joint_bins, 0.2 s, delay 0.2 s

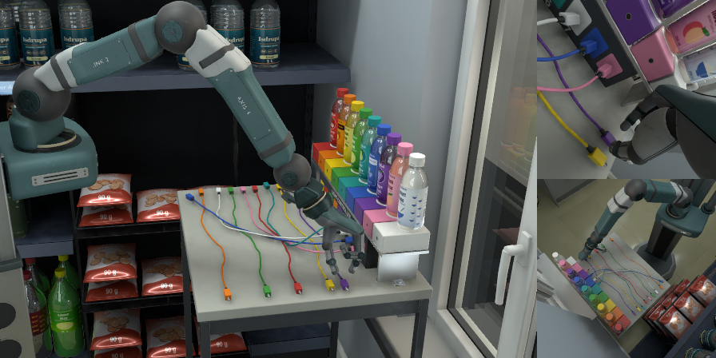R joints 40 57 90 -5 -28, 553 -418 43, -12 -27 -96, 95 -31 -3, 11, tips 15 29 124, 15 65 125, 6 44 74. Torso joints 733. Base. Camera -174 -1384 752, 45 80 -39, 87 -48 1

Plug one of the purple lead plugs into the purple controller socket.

128 132 125 128 128 28 128 128 128 128 128 128 128 128 128 128 128 128 128
